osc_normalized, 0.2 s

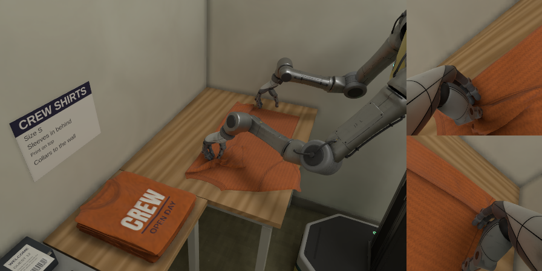R 612 -302 50, -25 0 -97, 97 1 -25, 75, tips 11 5 134, 25 96 135, 7 97 135, -11 97 132. L 705 202 28, -5 0 -100, -100 0 5, 13, tips 16 -36 134, 25 -65 135, 7 -65 135, -11 -65 131. Base. Camera 298 1171 854, 36 -74 -56, -90 -43 0

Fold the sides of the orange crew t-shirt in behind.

[0.000, 0.000, 0.000, 0.000, 0.000, 0.000, -0.43, 0.000, 0.000, 0.000, 0.000, 0.000, 0.000, 0.000, 0.000, 0.000, 0.000, 0.000, 0.000, -0.001, 0.000, -0.035, 0.000, 0.000, 0.000, 0.75, 0.000, 0.000, 0.000, 0.000, 0.000, 0.000, 0.000, 0.000, 0.000, 0.000, 0.000, 0.000, 0.000, 0.000, 0.000]
